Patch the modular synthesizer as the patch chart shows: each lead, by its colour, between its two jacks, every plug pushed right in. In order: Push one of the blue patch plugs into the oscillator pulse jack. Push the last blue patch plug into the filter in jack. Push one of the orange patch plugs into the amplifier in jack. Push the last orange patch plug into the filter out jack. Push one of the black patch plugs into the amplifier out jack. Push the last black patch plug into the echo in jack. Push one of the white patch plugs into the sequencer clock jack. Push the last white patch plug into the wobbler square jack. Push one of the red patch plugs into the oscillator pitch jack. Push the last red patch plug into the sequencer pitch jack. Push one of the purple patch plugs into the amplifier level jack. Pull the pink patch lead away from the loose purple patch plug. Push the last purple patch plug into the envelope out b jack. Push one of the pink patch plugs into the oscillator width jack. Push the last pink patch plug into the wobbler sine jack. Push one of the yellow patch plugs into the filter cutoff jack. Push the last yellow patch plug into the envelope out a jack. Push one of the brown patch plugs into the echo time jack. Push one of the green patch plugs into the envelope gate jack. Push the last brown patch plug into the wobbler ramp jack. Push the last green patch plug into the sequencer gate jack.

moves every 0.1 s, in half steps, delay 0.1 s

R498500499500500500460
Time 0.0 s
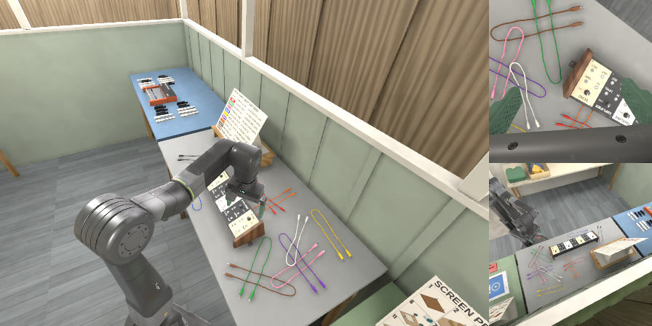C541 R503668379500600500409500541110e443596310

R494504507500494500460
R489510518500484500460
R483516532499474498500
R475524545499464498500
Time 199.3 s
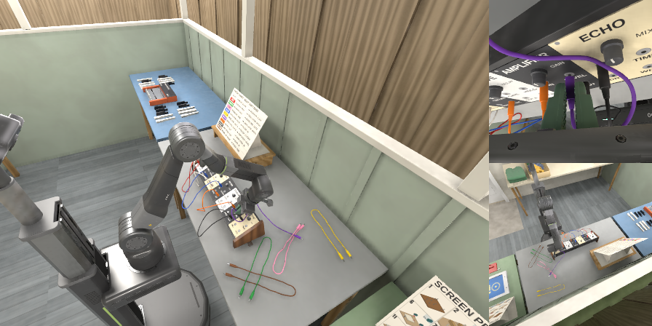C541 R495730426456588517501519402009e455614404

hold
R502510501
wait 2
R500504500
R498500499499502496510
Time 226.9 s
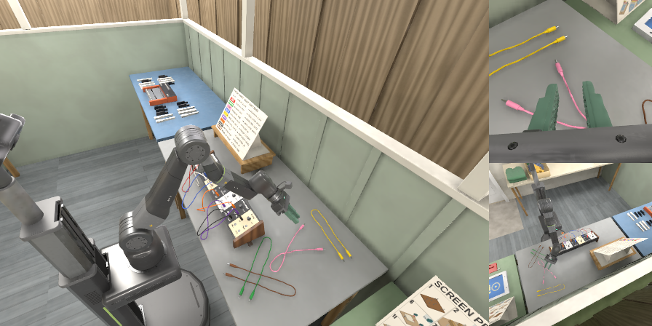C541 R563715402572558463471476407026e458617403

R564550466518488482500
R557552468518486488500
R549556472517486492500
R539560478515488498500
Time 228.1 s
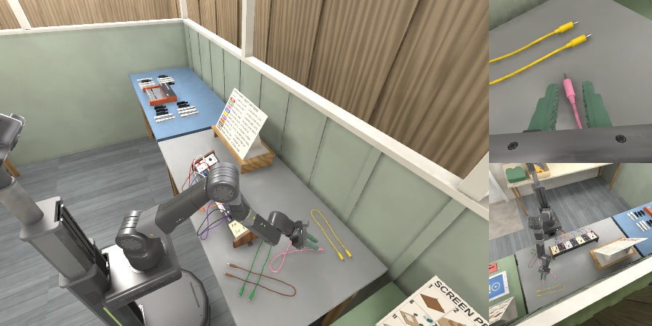C541 R586744392582556488485500401026e485638383

hold
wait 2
R506512500501500502500
R515526500501500504500
R517530499
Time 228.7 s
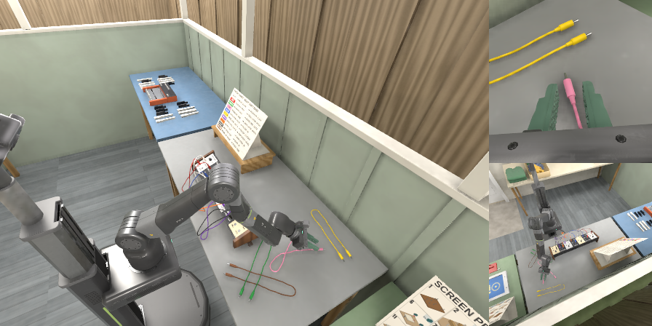C541 R587746392581557488485500401026e485639383

R513524499499500502500
R509516498
R504512499
R502506501
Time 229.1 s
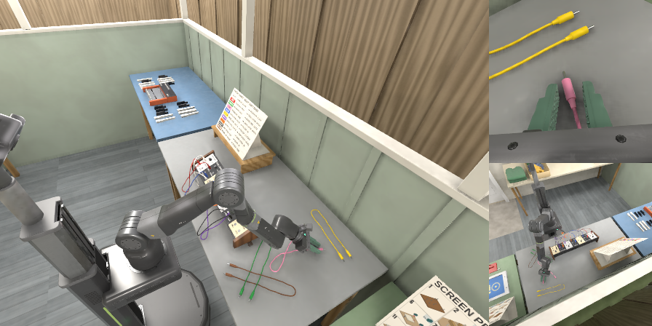C541 R590751392580559488485500401026e489644383

R500502500500500500474
hold
hold
hold
hold
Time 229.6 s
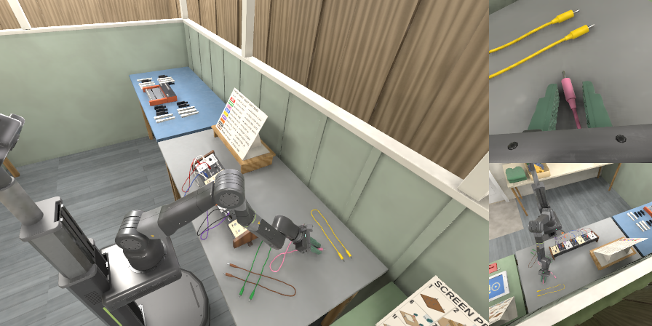C541 R591752392580559488485500401026e489645383

hold
R498500501
hold
hold
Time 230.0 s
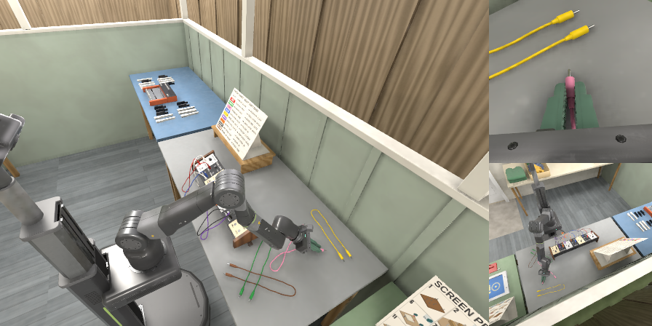C541 R591752392580559488485500401009e490645383

R498484501
R498466501
R499442502495502495500
R503422503489504488500
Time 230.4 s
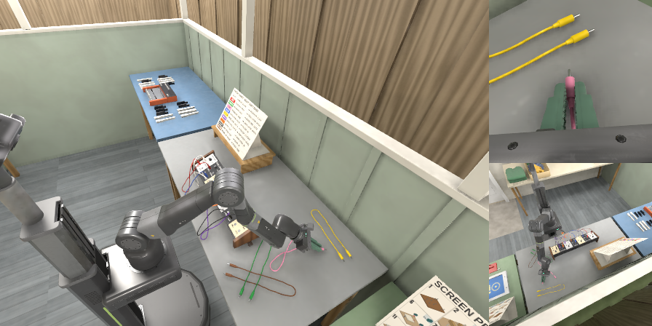C541 R591749392580559488485500401009e488643383

R506404508483506487500
R509390511479508486500
R511380513477508485500
R513376514479508486500
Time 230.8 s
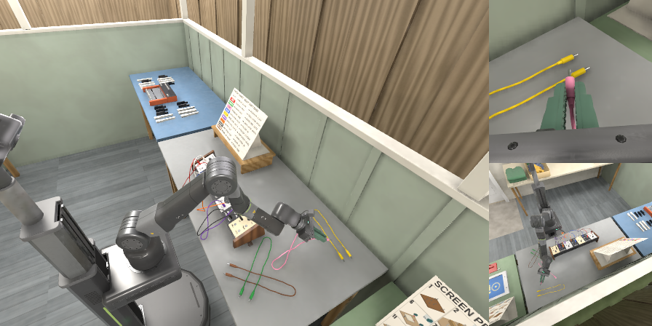C541 R593729393584550479481490402009e482635389

R512374516481506486500
R511374520482506489500
R508374523484506489500
R504376530486506492500
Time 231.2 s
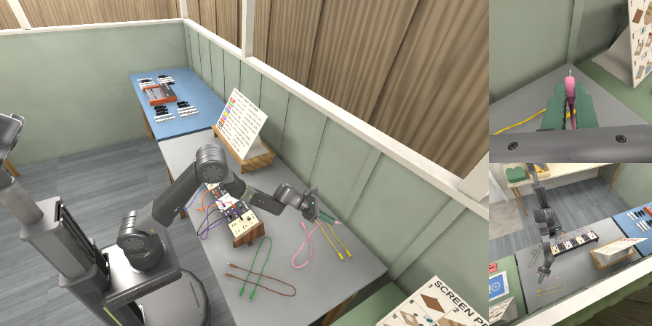C541 R596698397587537467474477406009e472626396

R497380539485504494500
R488386551487500496500
R477398566490498499500
R467412580491496502500
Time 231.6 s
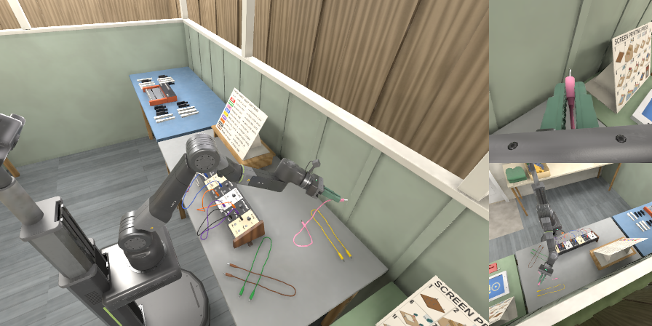C541 R595673407588530463472469409009e463620402

R456432591492494506500
R448450597493492510500
R442472604496490515500
R437496607495488519500
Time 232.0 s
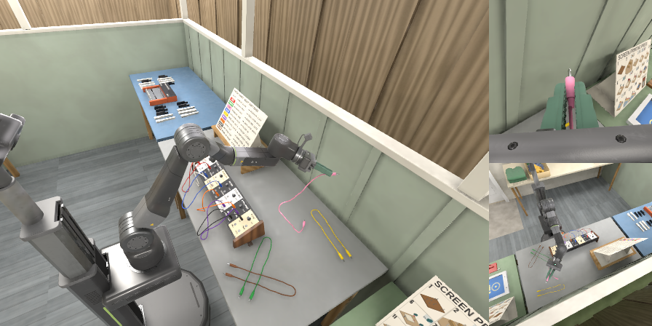C541 R587660425588532465478463410009e456617408

R435520604493486523500
R437540599495486526500
R438558593496486528500
R438568588496486530500
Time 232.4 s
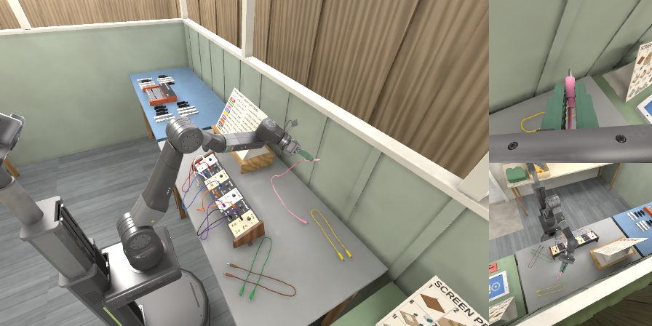C541 R574664448585545472494457410009e449616417

R439572585494484529500
R439576583494484529500
R438578580496484530500
R437578578496482530500
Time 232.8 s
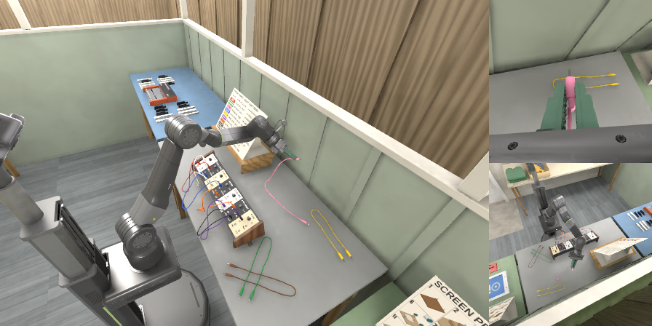C541 R560680467576562479514453413009e447619426

R431576574496482530500
R424574572496482530500
R413566565495482532500
R403558556493482533500
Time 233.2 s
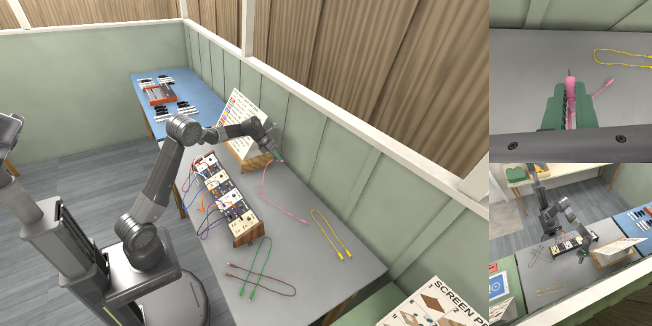C541 R545698484562577486536456418009e445623435

R391542542492484535500
R378530528489486538500
R371514514489488538500
R369500500487492538500
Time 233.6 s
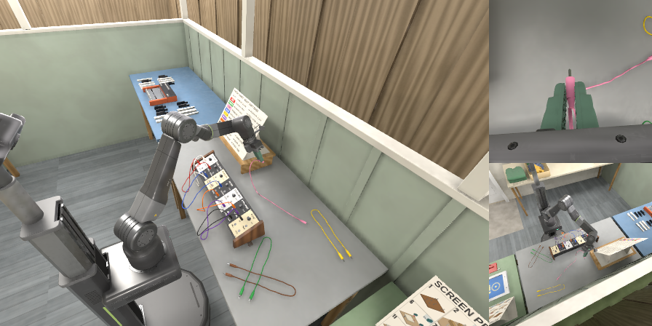C541 R522708495542590487557463426009e438623440

R370488490487494540500
R371482486487496538500
R371474484488498534500
R372468483491502533500
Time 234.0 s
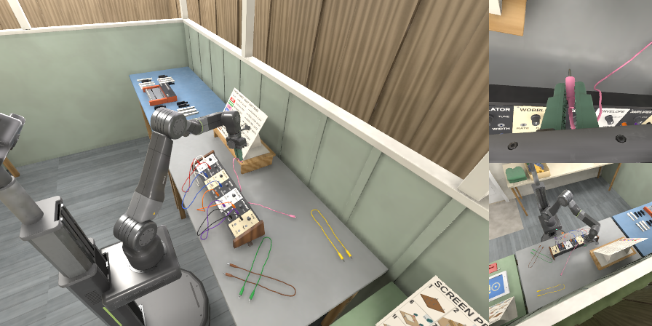C541 R493707495516597480570474433009e430618438

R372474483490504528500
R376488484491504524500
R388516493493504517500
R407544499497504510500
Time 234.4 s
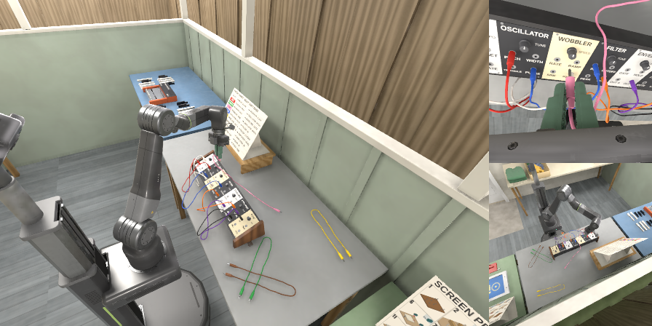C541 R465703492496596473573485434009e421613435

R445562505
R483566510501502502500
R508562508
R519550505
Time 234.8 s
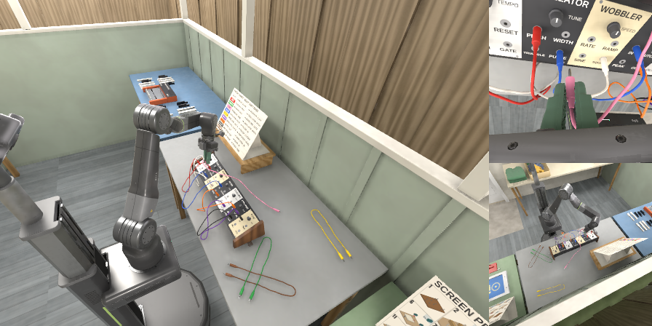C541 R452715494491596472573487433009e417615439

R515536504
R509526505
R504512501
hold
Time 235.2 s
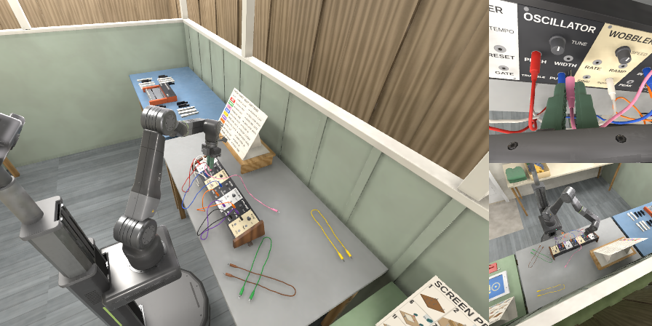C541 R455725495491596472573488433009e420619444

hold
hold
hold
hold
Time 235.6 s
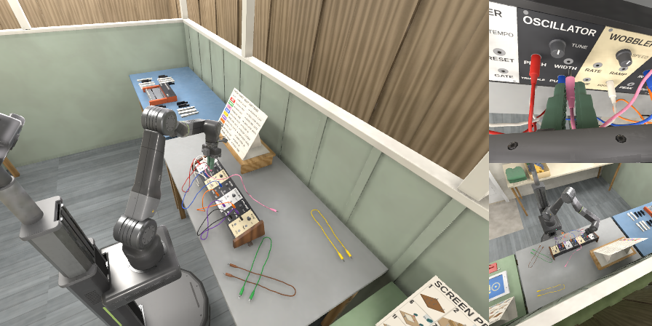C541 R455725495491596472573488433009e421619444

hold
hold
hold
hold
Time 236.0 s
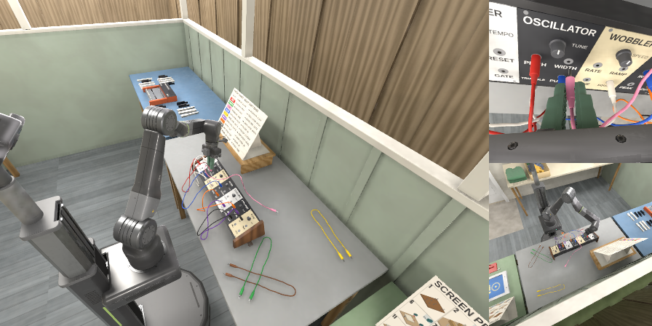C541 R455725495491596472573488433009e421619444

R501500498
R502502499499500502500
R502506501
R502508501499500502500
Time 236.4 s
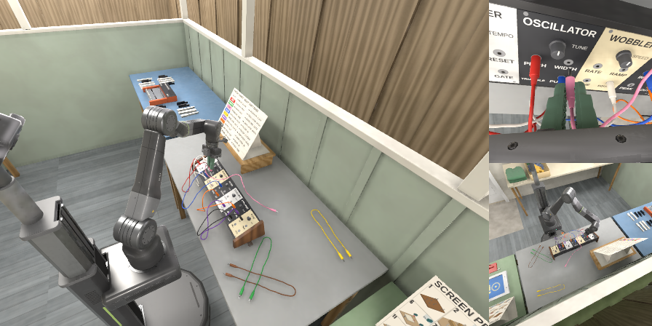C541 R456725495490596472573488433009e421620444

R502508499
R504508499
R504508499
R504508501
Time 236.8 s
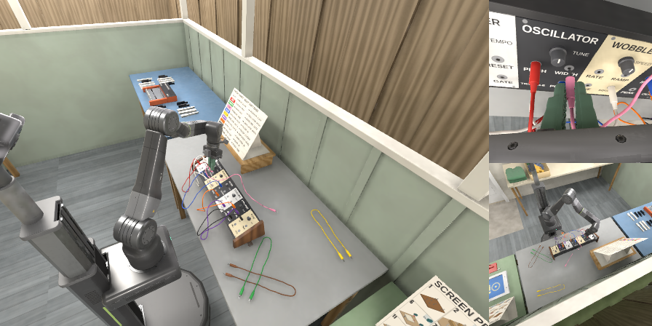C541 R456728496489595472573488433009e422621446

R504510499
R504512499
R504512499
R504514499
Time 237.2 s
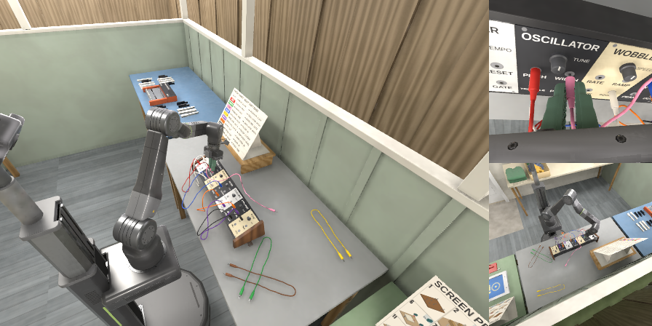C541 R457729496489595472573488433009e423623447

R506516502
R506518502
hold
hold
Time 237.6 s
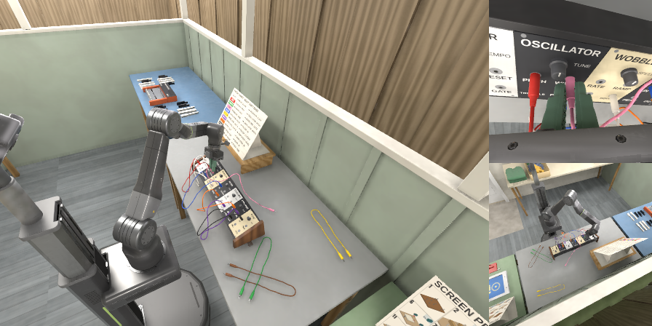C541 R457731497489595471573488433009e423624448

hold
R504510499
hold
hold
